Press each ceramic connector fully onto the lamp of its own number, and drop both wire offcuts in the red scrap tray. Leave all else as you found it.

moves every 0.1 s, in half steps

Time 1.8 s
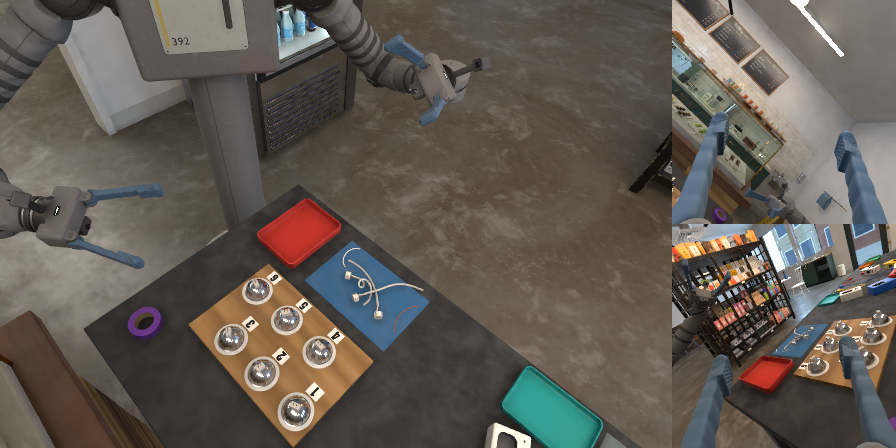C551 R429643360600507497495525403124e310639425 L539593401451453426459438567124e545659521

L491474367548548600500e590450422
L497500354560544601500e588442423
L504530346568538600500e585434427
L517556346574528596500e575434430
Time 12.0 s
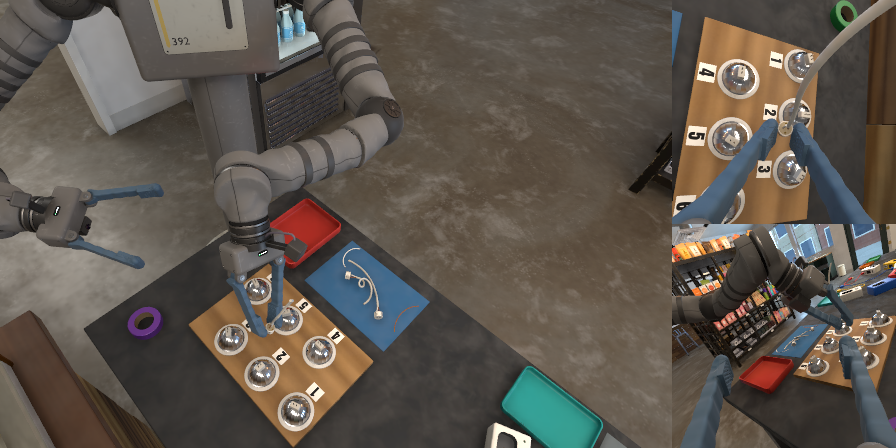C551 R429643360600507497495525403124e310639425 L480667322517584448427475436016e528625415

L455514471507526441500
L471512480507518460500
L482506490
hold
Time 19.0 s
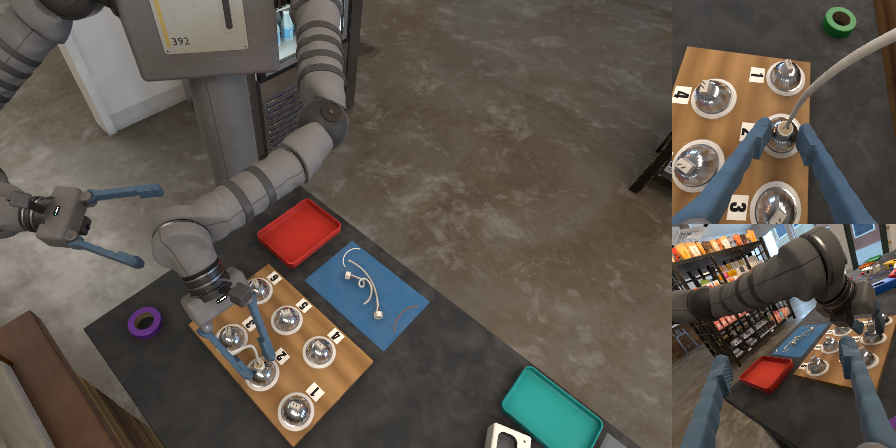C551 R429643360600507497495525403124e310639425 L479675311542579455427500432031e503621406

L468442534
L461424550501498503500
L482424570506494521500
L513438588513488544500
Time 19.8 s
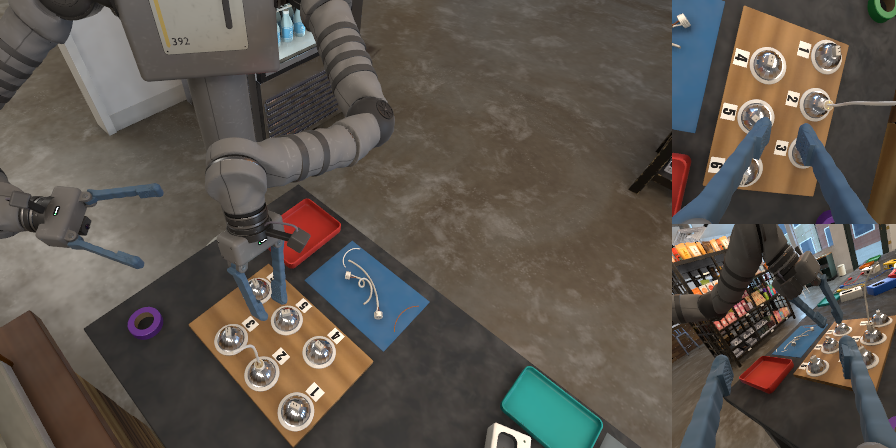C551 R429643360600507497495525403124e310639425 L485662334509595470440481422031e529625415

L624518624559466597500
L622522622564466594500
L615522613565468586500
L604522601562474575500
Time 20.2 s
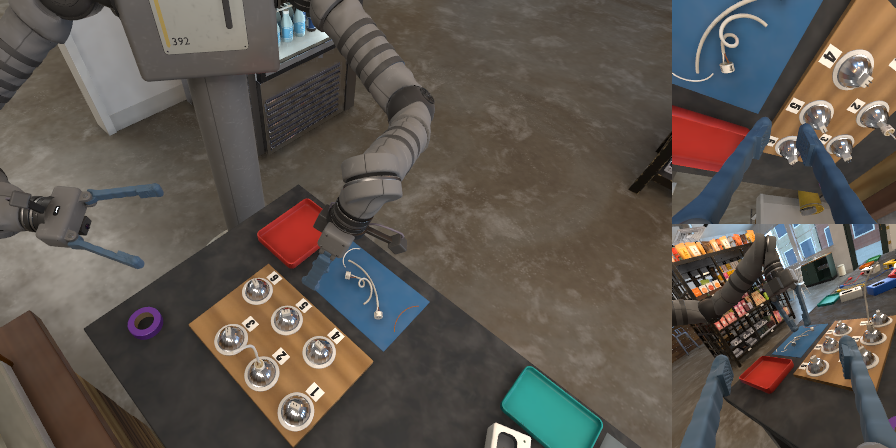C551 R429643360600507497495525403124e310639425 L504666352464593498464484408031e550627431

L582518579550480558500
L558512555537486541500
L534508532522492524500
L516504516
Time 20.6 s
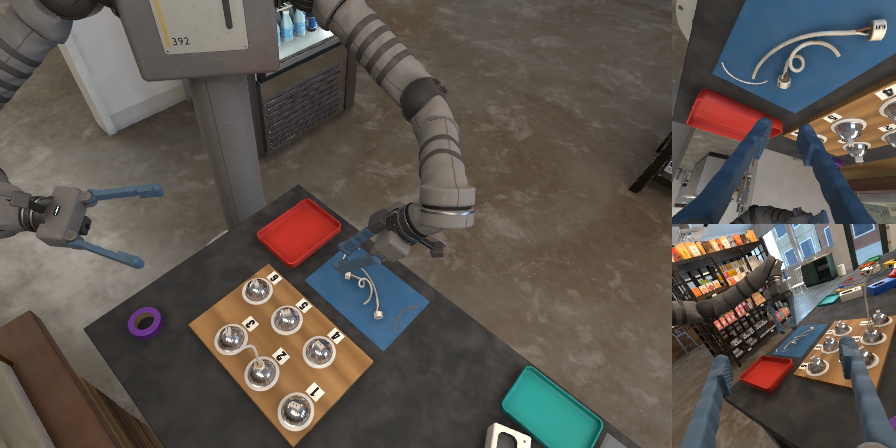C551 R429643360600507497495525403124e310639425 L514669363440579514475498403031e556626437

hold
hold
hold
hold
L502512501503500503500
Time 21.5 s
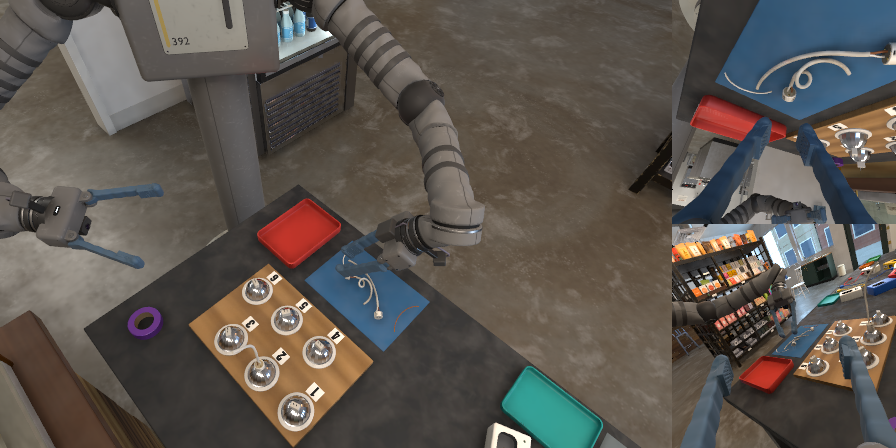C551 R429643360600507497495525403124e310639425 L516674363434573517476501403031e554629436

L504562499502498513500
L502550501
L500538500
L500524500
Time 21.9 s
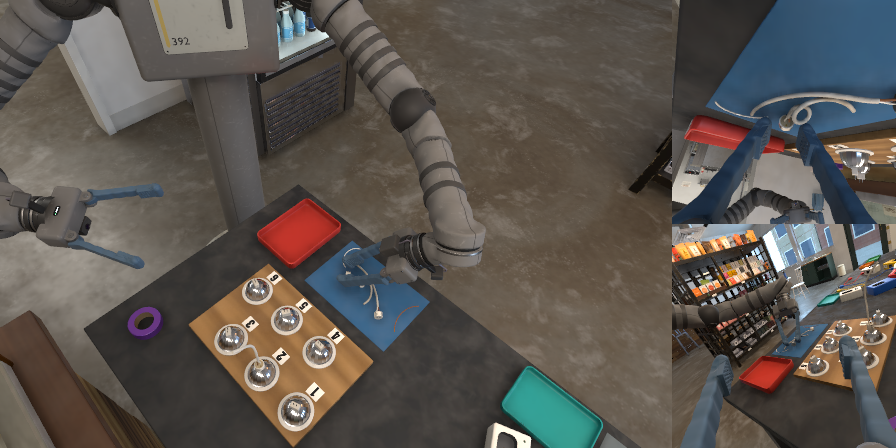C551 R429643360600507497495525403124e310639425 L516683364430569517476500403031e551632435

hold
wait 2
L502504501501500498490
L502504501500500500490
L502504501500500500490
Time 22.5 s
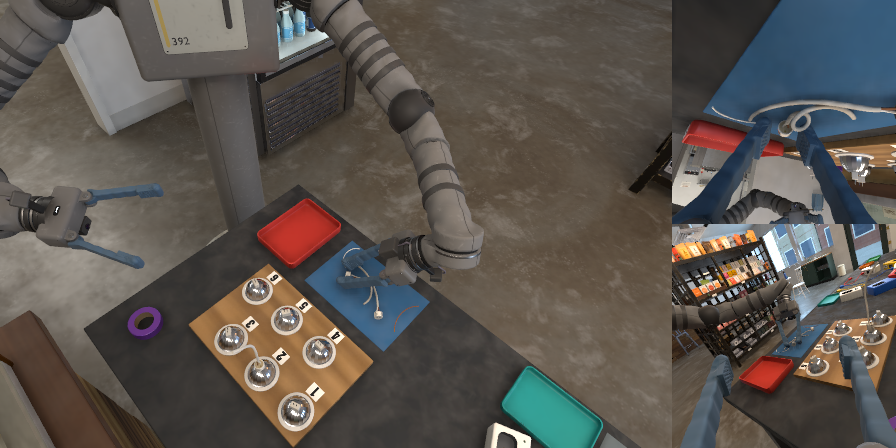C551 R429643360600507497495525403124e310639425 L516684363430569517476500403031e550633435

hold
L500504500500500500473
hold
hold
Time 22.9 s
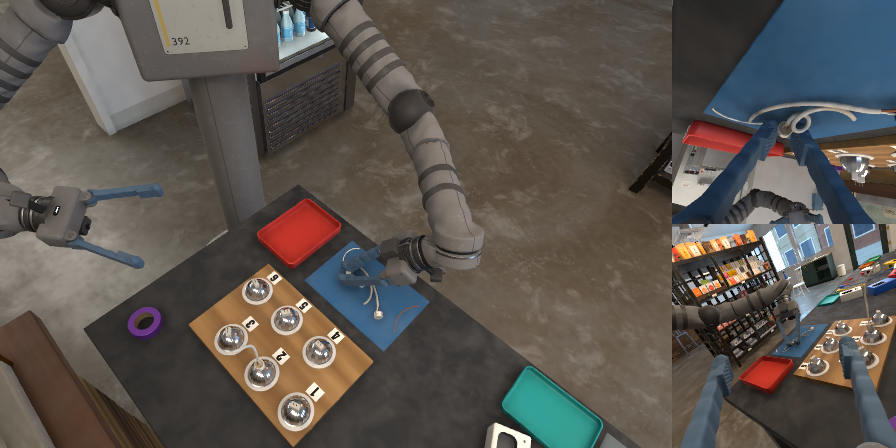C551 R429643360600507497495525403124e310639425 L516684363429569517476500403016e550633435

hold
L500496500
L497484501
L493462502
L491434501
L489424501
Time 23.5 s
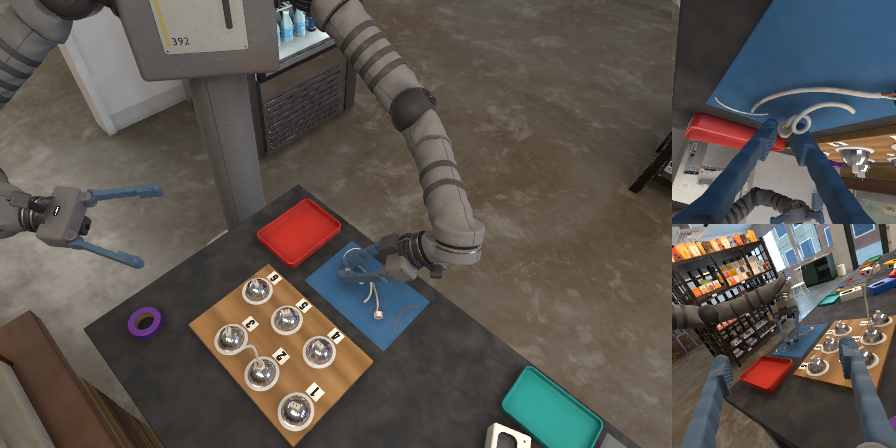C551 R429643360600507497495525403124e310639425 L516680364430569517477500403016e552631435

L491430501
L493448502
hold
hold
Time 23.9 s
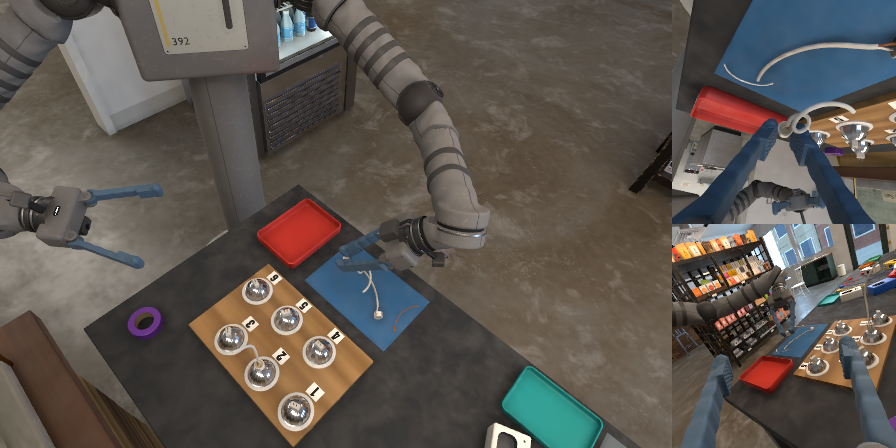C551 R429643360600507497495525403124e310639425 L514671364430569517476500403016e555628436

hold
hold
hold
L499498497505494497500
L498496493509486497500
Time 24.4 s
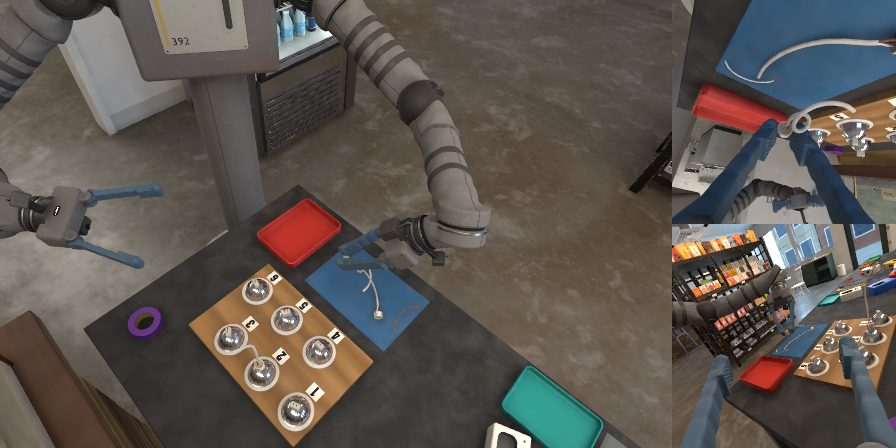C551 R429643360600507497495525403124e310639425 L514670364430569517477501403016e555628436

L498492487521470492500
L498488480533452490500
L498484474546432488500
L496482467557416487500
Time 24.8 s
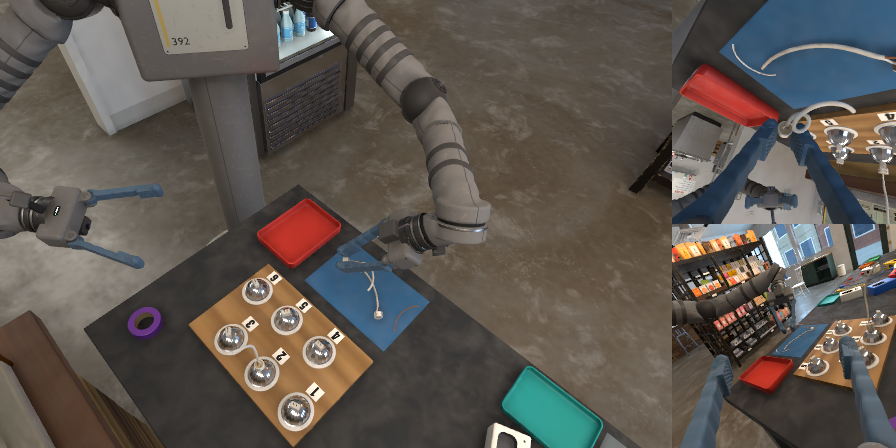C551 R429643360600507497495525403124e310639425 L514669361430570513498516401016e556626437

L495480463563404487500e519482513
L497482459567398488500
L497484459570394493500
L497486459570392498500
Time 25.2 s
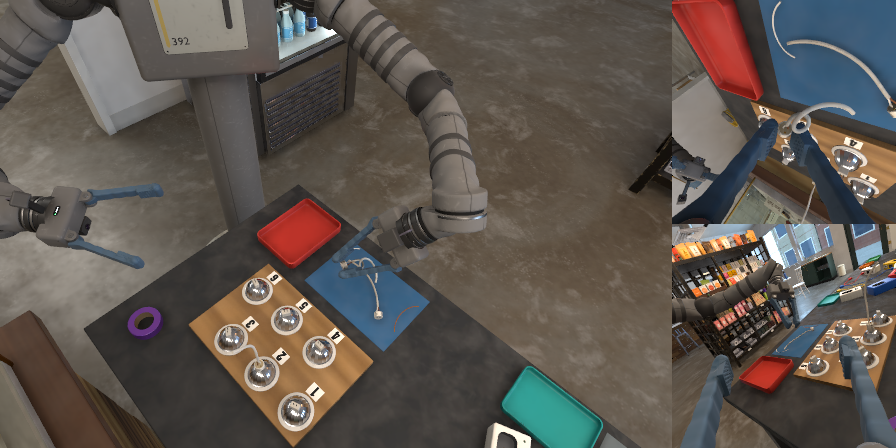C551 R429643360600507497495525403124e310639425 L513666355432573501547546425016e560623438

L497486457569392501500
L497488457568392503500
L497492459567390507500
L497494459566390511500
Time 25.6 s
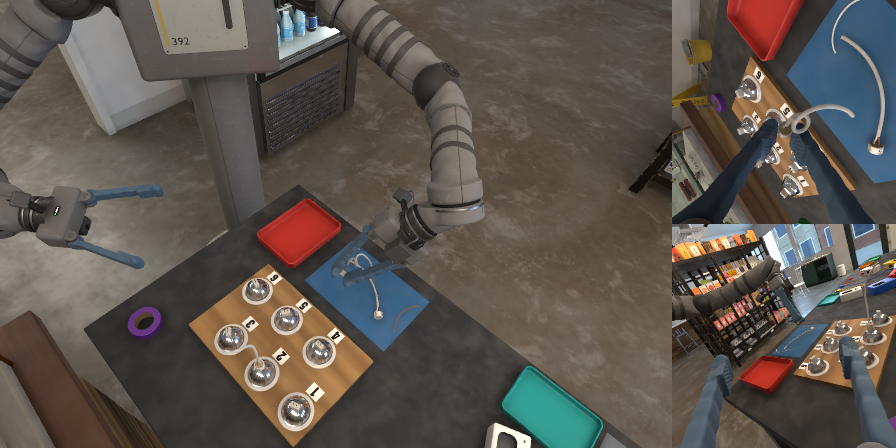C551 R429643360600507497495525403124e310639425 L513664349434574489575564483016e562619439

L497498459564388517500
L499498458563388520500
L497500459562390524500
L497502459560390528500
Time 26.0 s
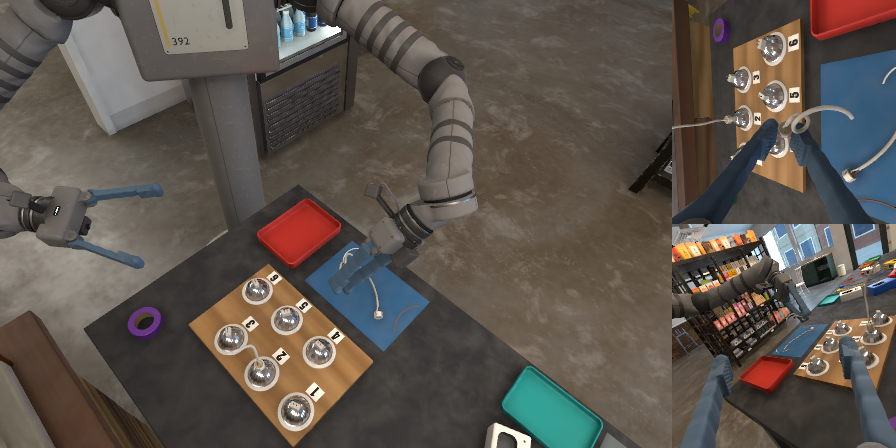C551 R429643360600507497495525403124e310639425 L512664343438575476560565548016e564616441

L497506459559390532500
L499508458558390536500
L497512459557390539500
L497514459556390541500
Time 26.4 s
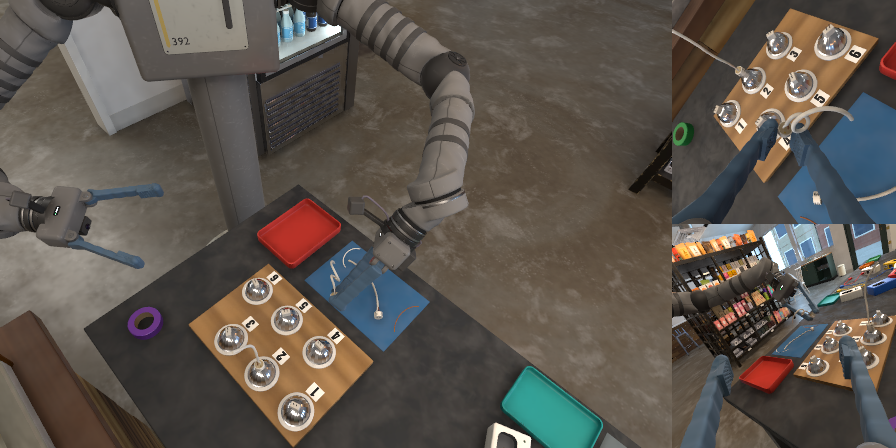C551 R429643360600507497495525403124e310639425 L511665336443574465508548587016e565614441

L497516459553392545500
L498514461548396547500
L497516465542408545500e503486497
L499514470534420538500e501486496
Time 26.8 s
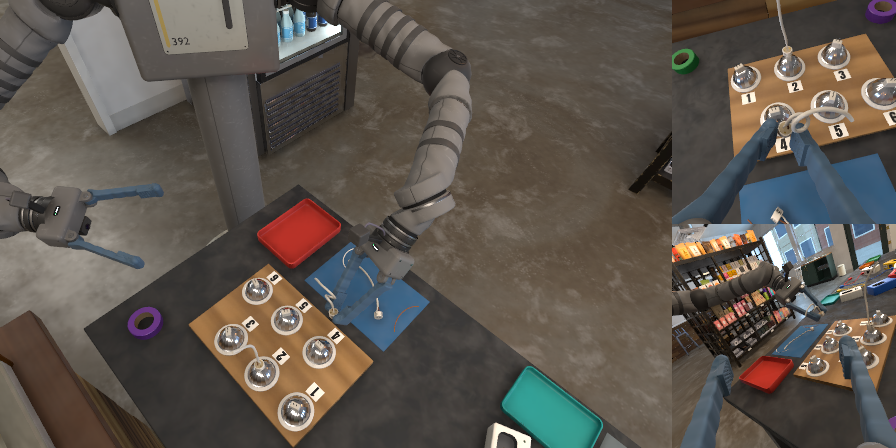C551 R429643360600507497495525403124e310639425 L511668330448572454450519585016e566613441

L499512479526440530500
L499508485517458520500
L499504491511476512500
hold
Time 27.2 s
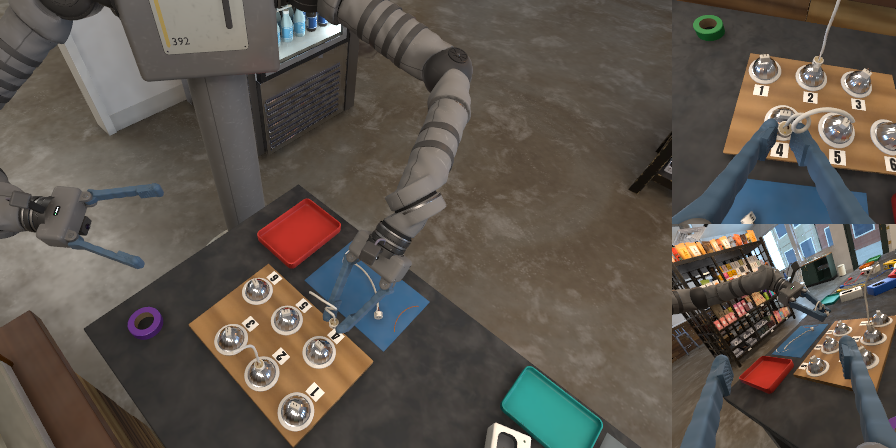C551 R429643360600507497495525403124e310639425 L511669327452571448428501569016e566612440

L501500498
hold
hold
L492502493
L482506484
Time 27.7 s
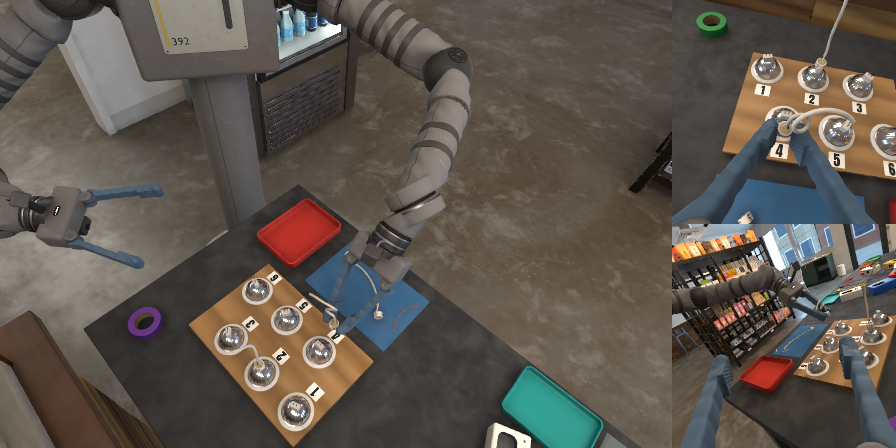C551 R429643360600507497495525403124e310639425 L511669327453571448426500568016e565611440

L469510471
L463514465
L470518469
L479520481
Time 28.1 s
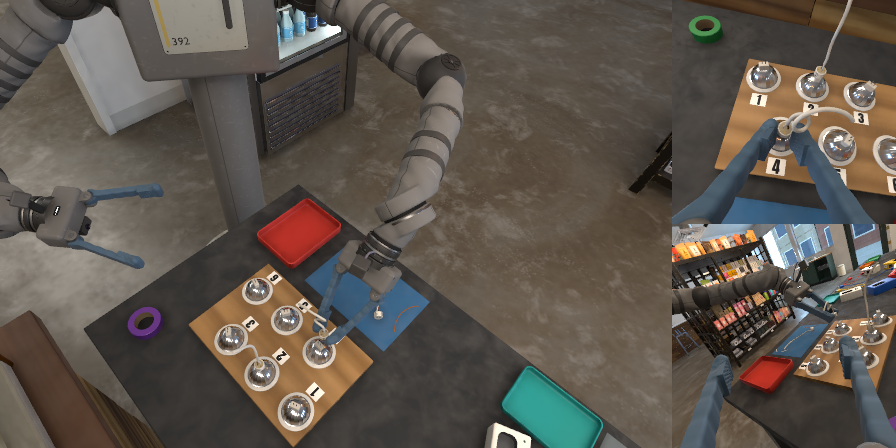C551 R429643360600507497495525403124e310639425 L506671322452571449427500568016e561613435

L490518491
hold
L498504499500498500500
hold
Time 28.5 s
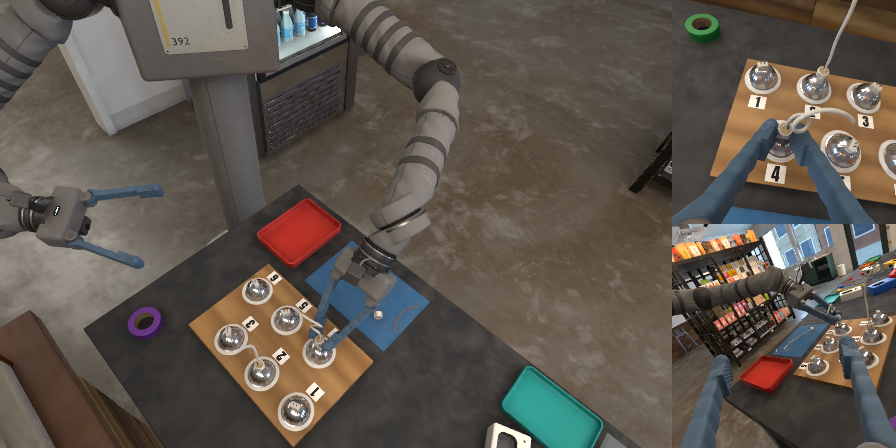C551 R429643360600507497495525403124e310639425 L505673321453571448426500568016e560614434

L500500500
hold
hold
L500502500501502498500
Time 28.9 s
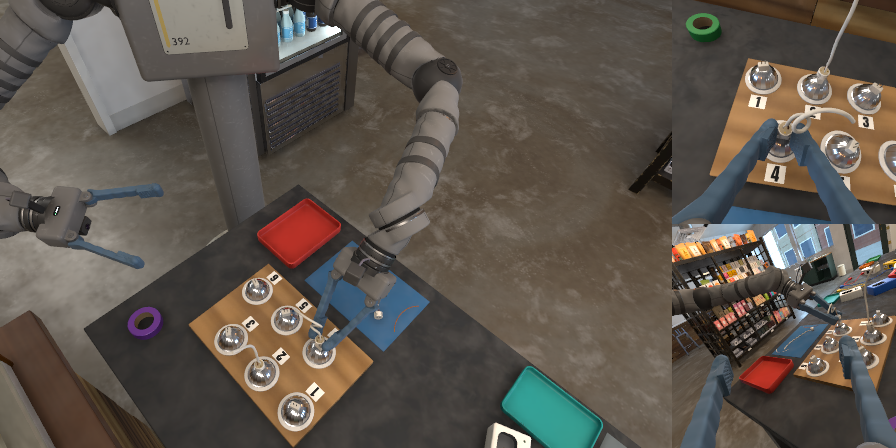C551 R429643360600507497495525403124e310639425 L505673321453572448426500567016e560614434

L500506500
L501508498
L501508498503500499500
hold
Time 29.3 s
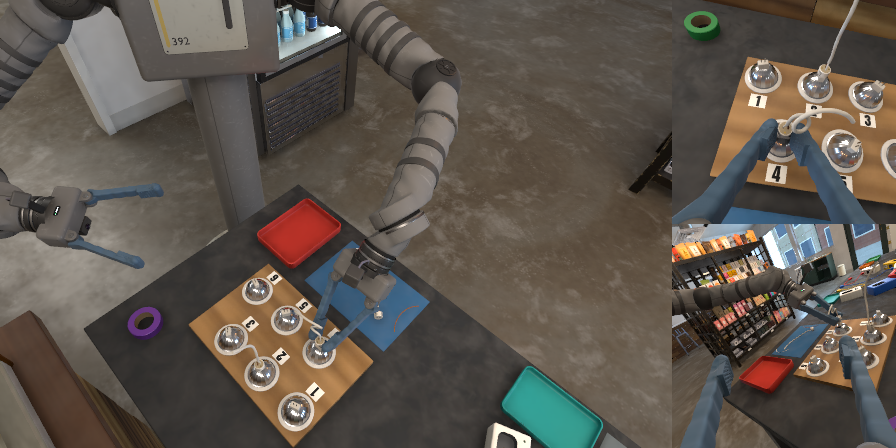C551 R429643360600507497495525403124e310639425 L505674321453572449426500568016e559614433

L500506500
L499504502
L499506502
L499508502501492498500
L499510502501488498500
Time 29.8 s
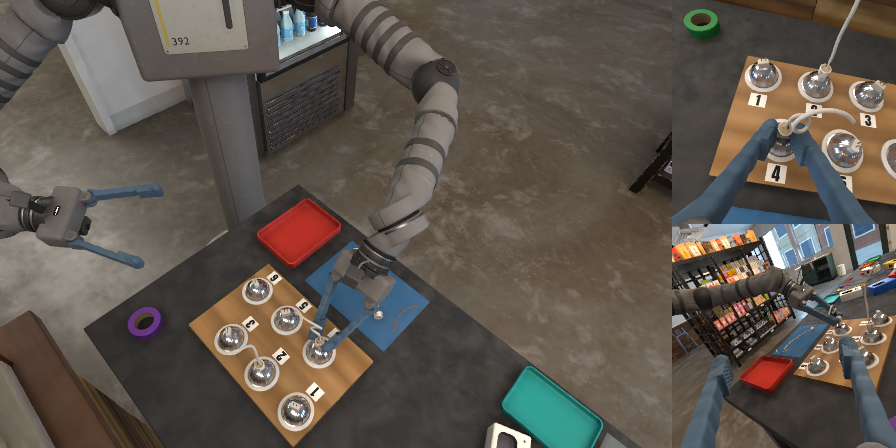C551 R429643360600507497495525403124e310639425 L505674321454573449426500567016e559614433

L501512503501502498500
L501514503502518501500
L501516503502516501500
L501516503503502499500
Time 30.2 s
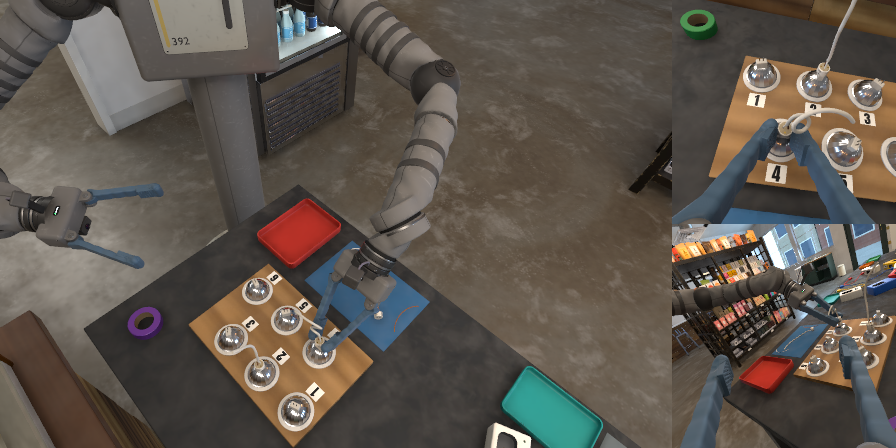C551 R429643360600507497495525403124e310639425 L505675321452572451428500570016e559615433

L501516503
hold
hold
hold
hold
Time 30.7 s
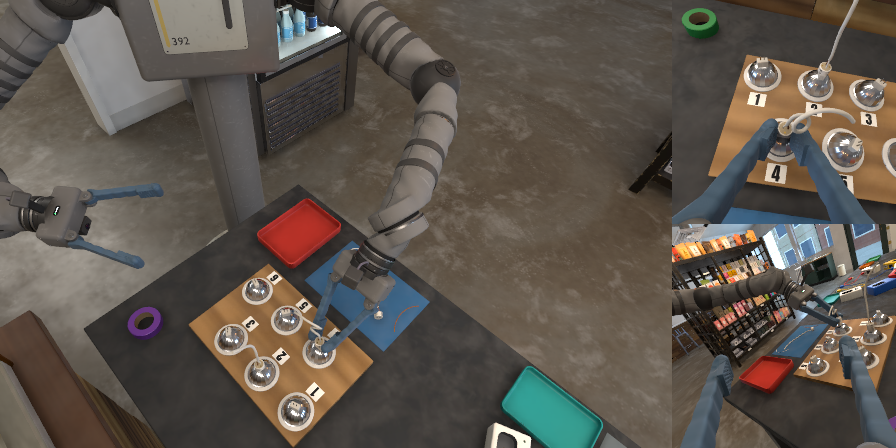C551 R429643360600507497495525403124e310639425 L505675321453573449427500568016e559614433

L501520504
L503526505
L503530505
L503530505
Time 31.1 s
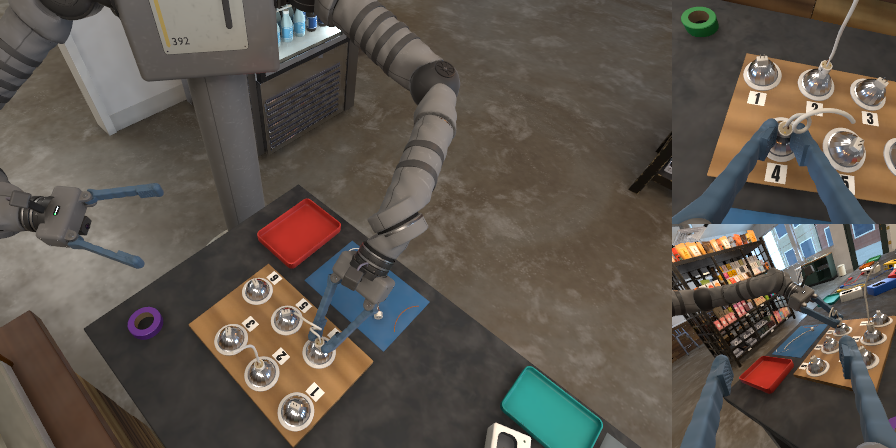C551 R429643360600507497495525403124e310639425 L505676321453572449427500568016e559615433

hold
hold
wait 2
L503518505503500499500
L501512503500500500500
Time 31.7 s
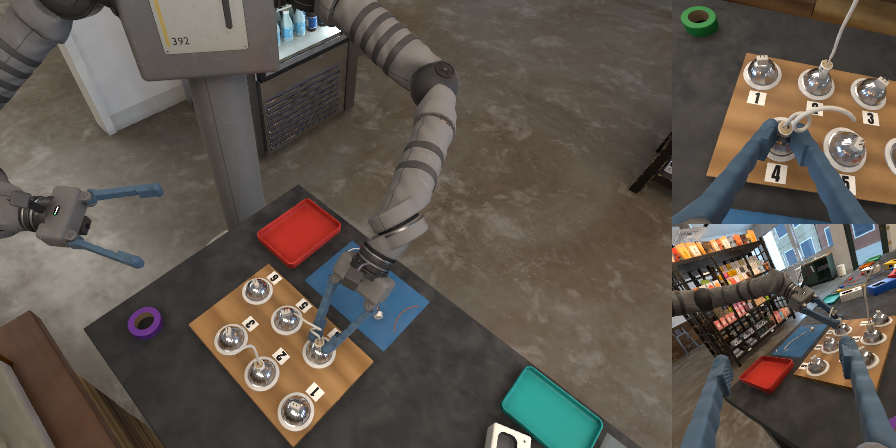C551 R429643360600507497495525403124e310639425 L505676321453572449427500568016e559615433

L502506501
L500500500
L500496500
L500494500
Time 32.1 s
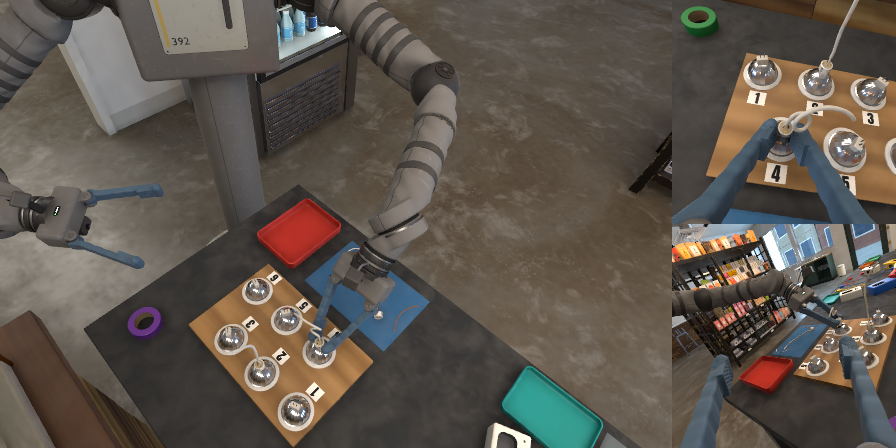C551 R429643360600507497495525403124e310639425 L505676321453572449426500568016e559615433

hold
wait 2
L500496500
L500500500500500500515
hold
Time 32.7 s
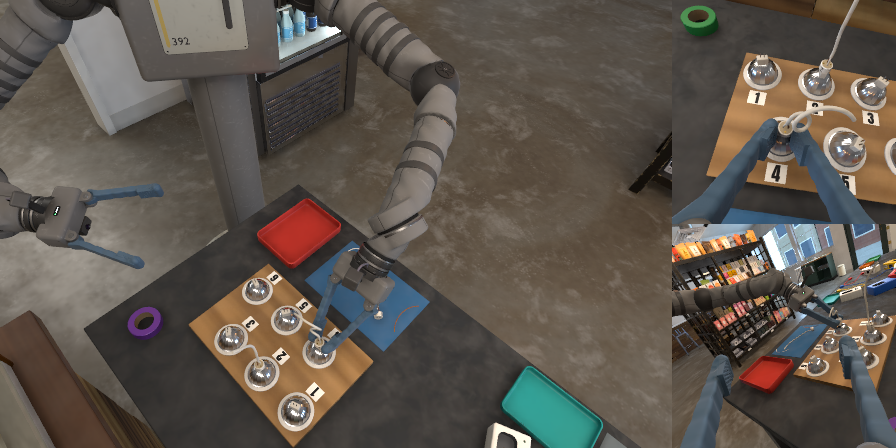C551 R429643360600507497495525403124e310639425 L505676321453572449426500568016e559615433

hold
L502502501
hold
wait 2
L508490509
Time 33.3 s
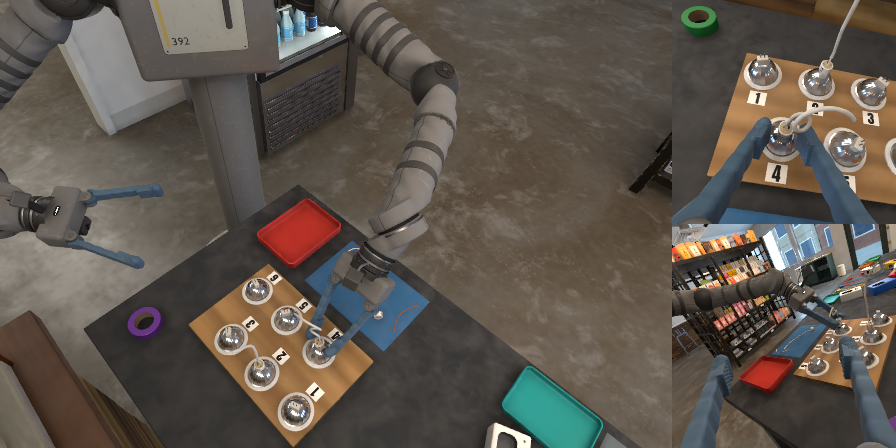C551 R429643360600507497495525403124e310639425 L505676321453572449427500568031e559615433

L517476518
L534450536
L547430551497504497500
L554426555488514484500
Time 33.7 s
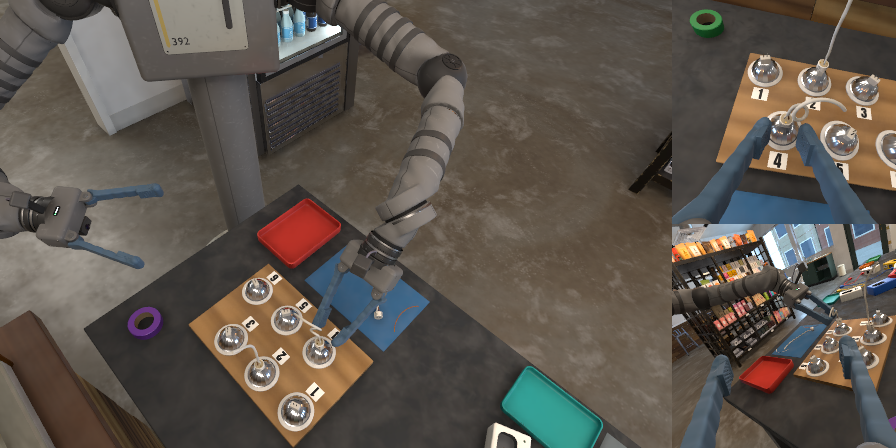C551 R429643360600507497495525403124e310639425 L509671325454572449426501568031e564612438

L553434551479530468500e550456554
L545458536467548447500
L541478524457564431500
L536494514453576419500
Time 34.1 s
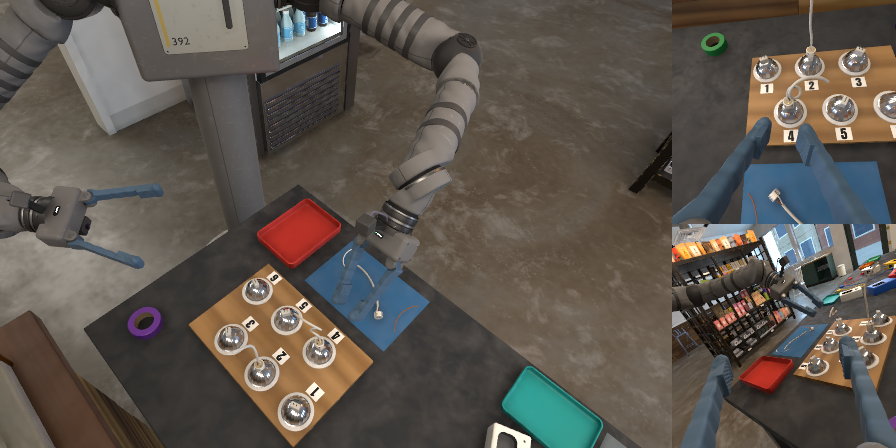C551 R429643360600507497495525403124e310639425 L516662332460574447445527579031e570606445

L534500511453580413500
L532506511456582410500
L535508509459584407500
L535512509463584406500
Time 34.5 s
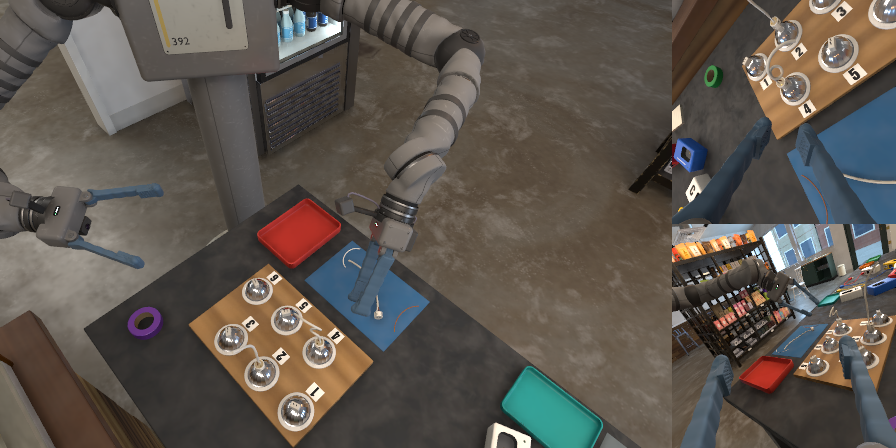C551 R429643360600507497495525403124e310639425 L522663333471577443502560580031e572606448

L533512509466586405500
L535514509470586404500
L535516509475586402500e504488506
L535520509479584403500e504486501
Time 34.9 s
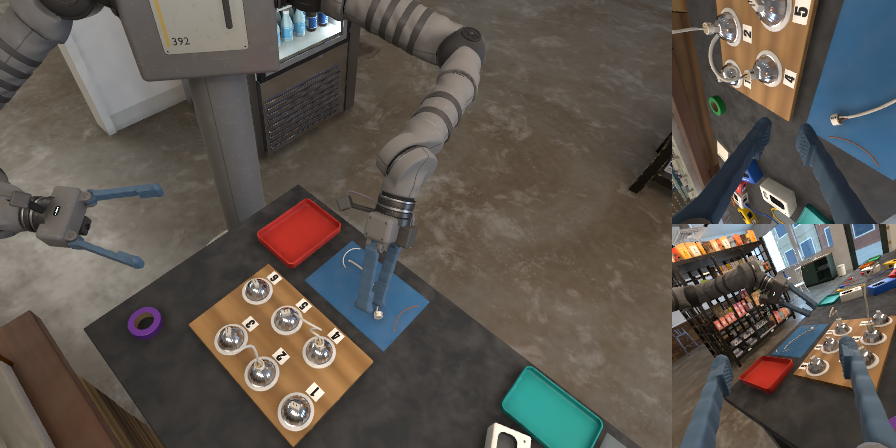C551 R429643360600507497495525403124e310639425 L527665335484578440565554553031e573605449

L533520509485582405500
L529520509488574414500
L525518508492564426500
L519514506495548444500
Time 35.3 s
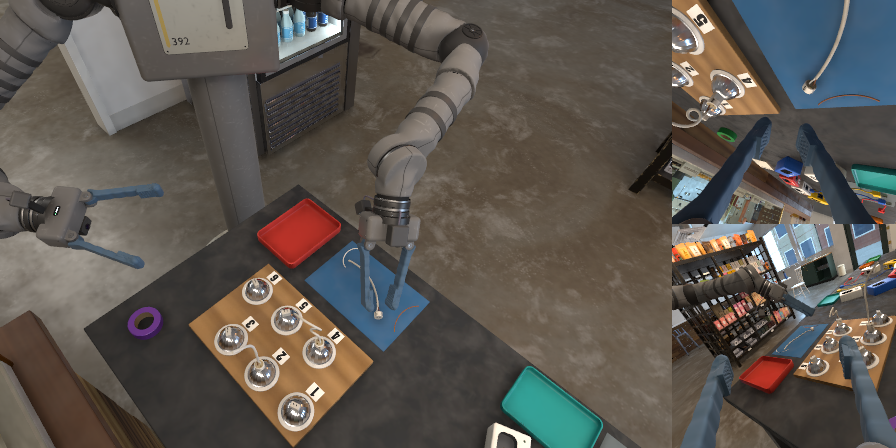C551 R429643360600507497495525403124e310639425 L532668336496578438597517516031e573604450

L513508504498532461500
L508506502499518477500
hold
hold
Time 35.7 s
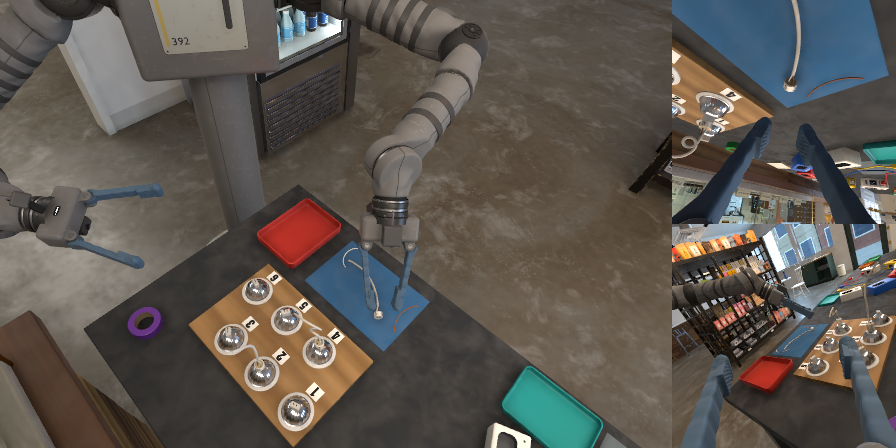C551 R429643360600507497495525403124e310639425 L534669337501578437600500501031e573604449

hold
hold
L500508500494500500500
L499520502485500501500
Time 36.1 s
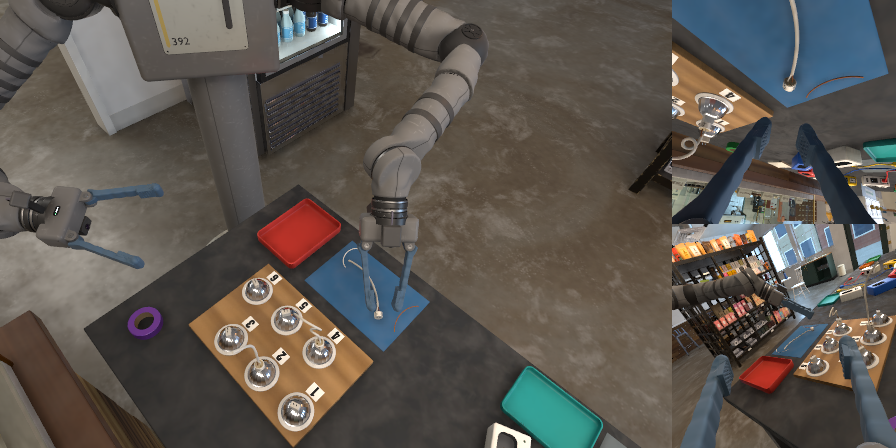C551 R429643360600507497495525403124e310639425 L534669337501577436600500501031e573604450

L500542506472500501500
L499558510462502500500
L498564512465502499500
L497562510473502500500
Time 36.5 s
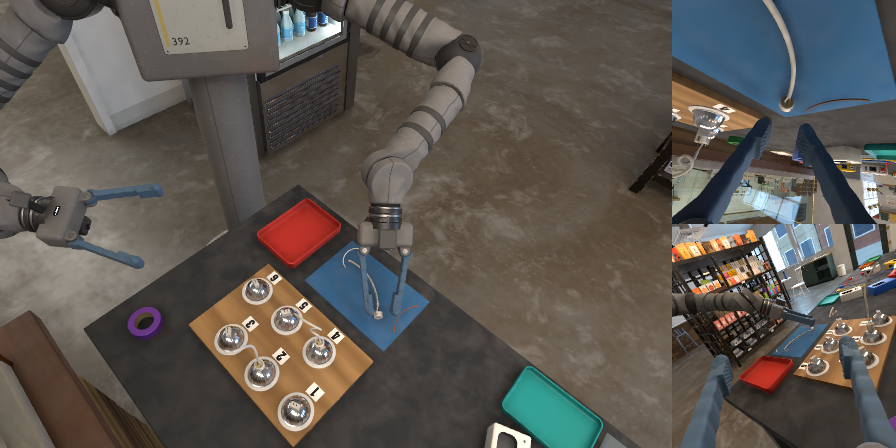C551 R429643360600507497495525403124e310639425 L534678338501565424600500501031e574612456

L496552505
L499542504
L499528502
hold
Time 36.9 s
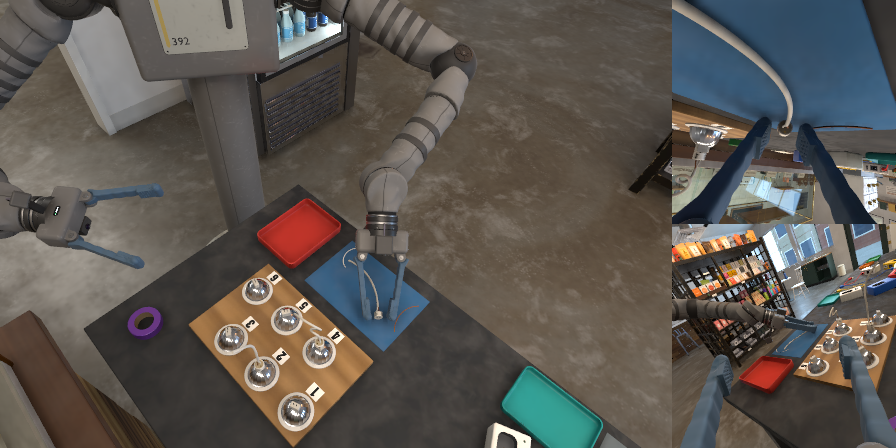C551 R429643360600507497495525403124e310639425 L533684338500561421600500500031e573618458

hold
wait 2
L500504500500500500490
L500504500500500500490
L500504500500500500490
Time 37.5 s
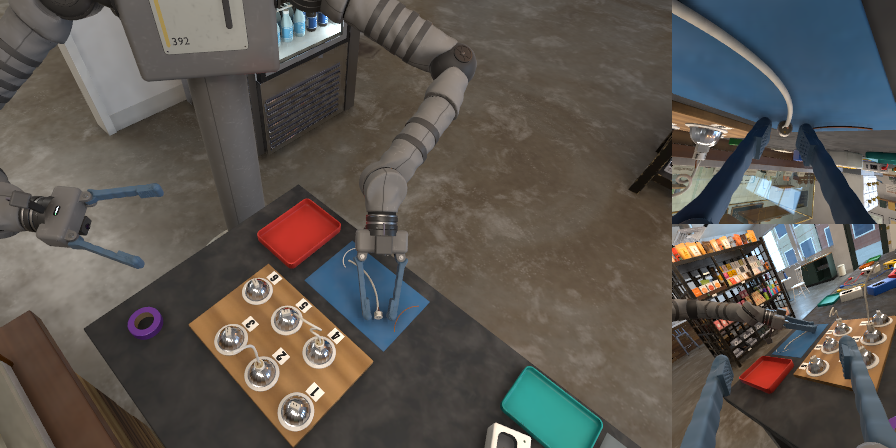C551 R429643360600507497495525403124e310639425 L533684338500561421600500500025e573618458

hold
L500504500500500500479
hold
hold
hold
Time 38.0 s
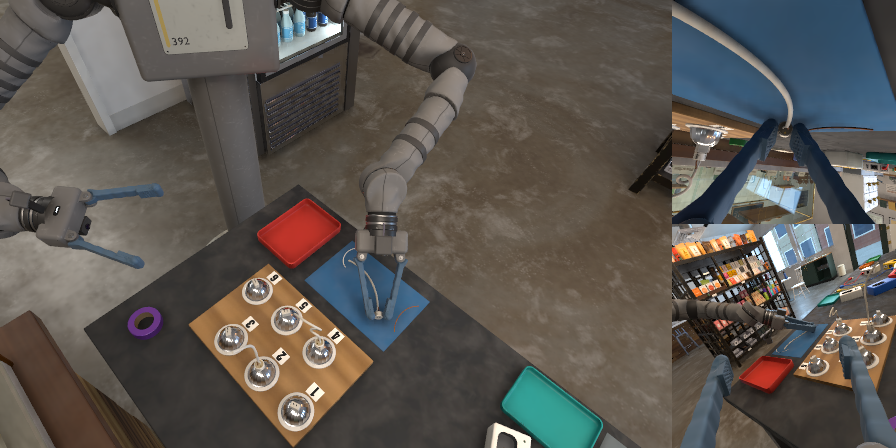C551 R429643360600507497495525403124e310639425 L533684338500561421600500500016e573618458

L501502498
L501490498
L502476494
L501448492e508468494
L500426487
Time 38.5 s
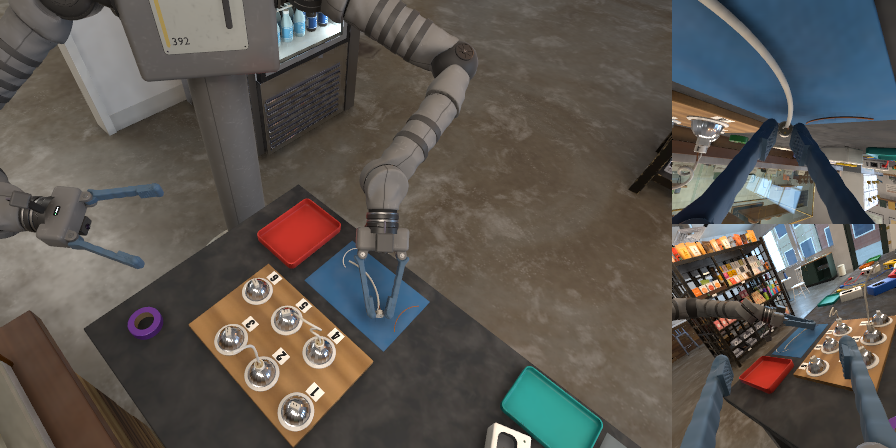C551 R429643360600507497495525403124e310639425 L533680337500561420600500500016e574617458

L500424487
L499438491
L502462494
L501480498
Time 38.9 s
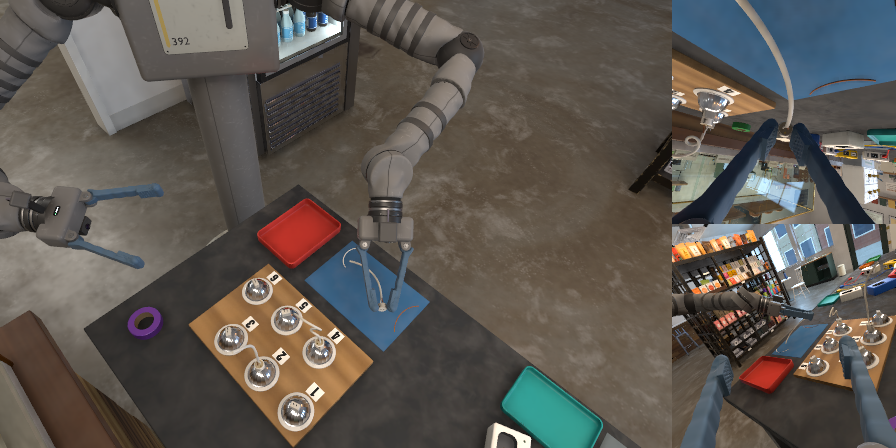C551 R429643360600507497495525403124e310639425 L533671336500561421600500500016e575611457

hold
hold
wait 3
L496498501502504494500
L489496501502510486500
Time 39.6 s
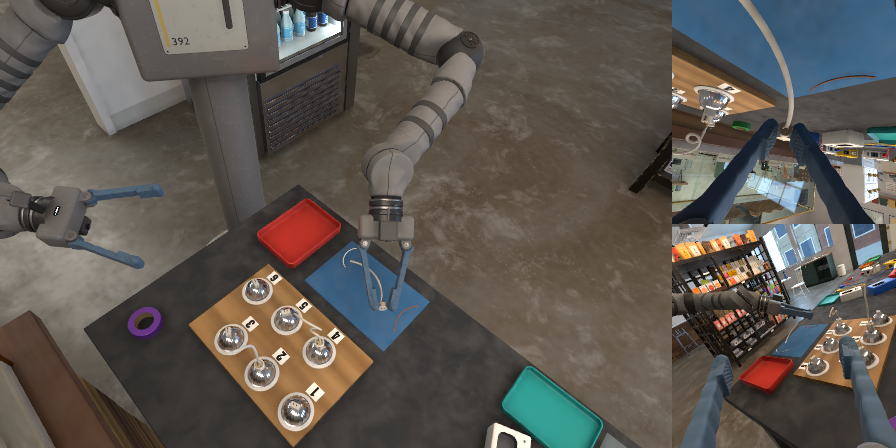C551 R429643360600507497495525403124e310639425 L533670336500561421600499500016e575611457

L478490503504522470500
L467484506505534453500
L453480508509550434500
L442476511512560418500e488456452
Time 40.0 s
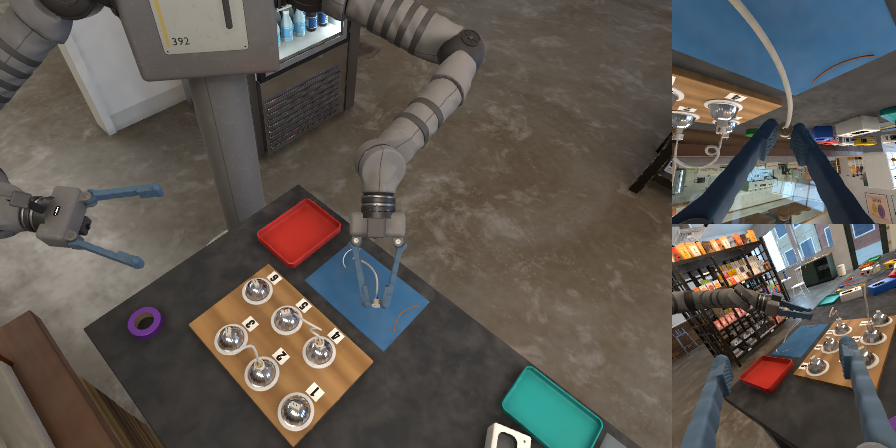C551 R429643360600507497495525403124e310639425 L529668337501562422597479485016e575609455

L435476513515570408500e482448444
L431478513517576402500e476444438
L431482513518580401500e471444434
L428486514519582401500e465444432
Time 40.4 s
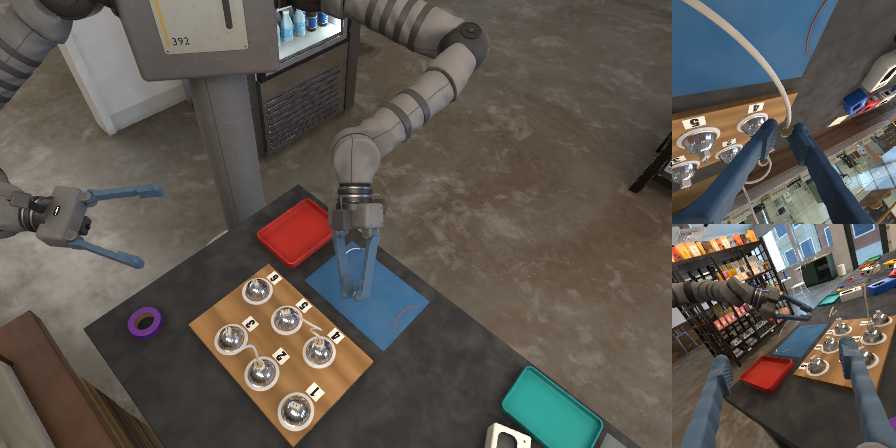C551 R429643360600507497495525403124e310639425 L519665339504567426562440449016e572601446

L428492514519584401500e460444430
L428496514521584404500
L428500514522586406500
L428502514524586407500
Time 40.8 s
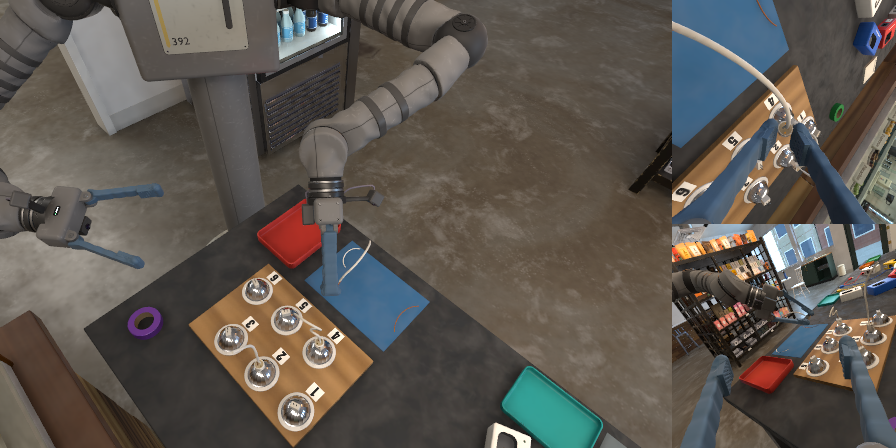C551 R429643360600507497495525403124e310639425 L507664341508571430498430428016e565592435

L428508514525588409500
L428512514525590409500
L431516513526590414500e424444431
L432518514527588416500
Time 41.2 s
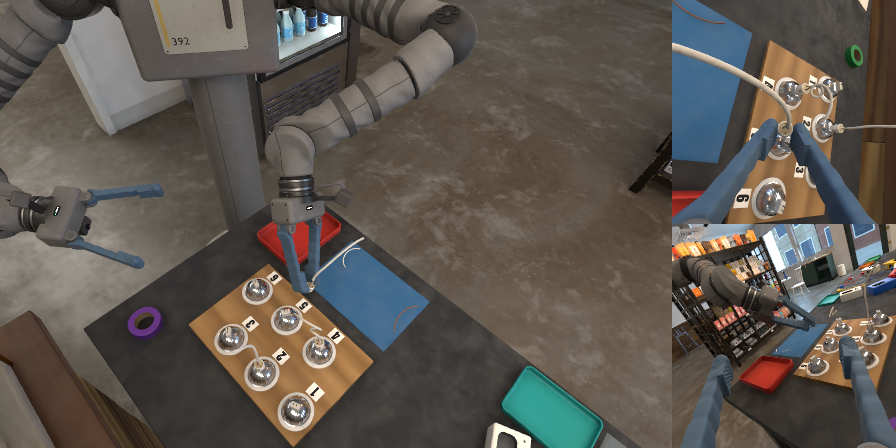C551 R429643360600507497495525403124e310639425 L496665343512575435436456437016e555585424

L439520512526580426500
L448520511522570438500
L461516509517552455500
L473510506512536468500
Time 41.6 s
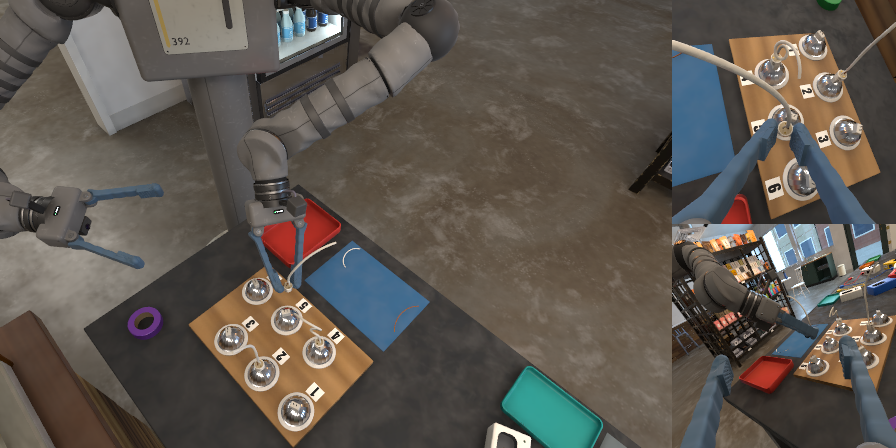C551 R429643360600507497495525403124e310639425 L488668345515578440407492466016e545578416

L484506503
hold
L497502501501504498500
hold
